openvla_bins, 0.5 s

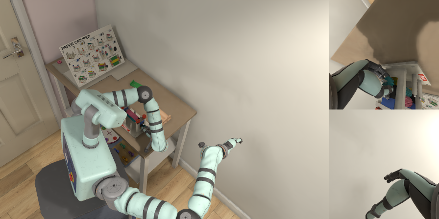R 310 179 1243, 31 35 88, 76 -65 -1, 81, tips 13 -10 103, 18 89 104, 3 90 105. L -122 109 1579, -75 -55 38, -42 -4 -91, 19, tips 13 -23 104, 21 -54 105, 5 -55 105. Base. Camera 1363, 9 -62 -78

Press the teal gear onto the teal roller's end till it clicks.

128 128 128 128 128 128 255 128 128 128 128 128 128 128 128 128 128 128 128 128 128 128 16 125 149 136 131 118 131 129 117 133 128 128 128
